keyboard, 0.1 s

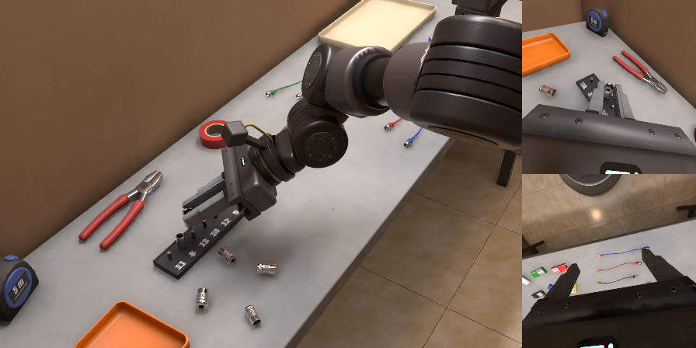R 318 486 854, 0 100 0, -59 0 -80, 110. L -130 567 593, -84 53 -11, -13 0 99, 17. Camera 1429, -4 65 76, 100 6 0

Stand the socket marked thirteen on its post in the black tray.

L> f2 x17
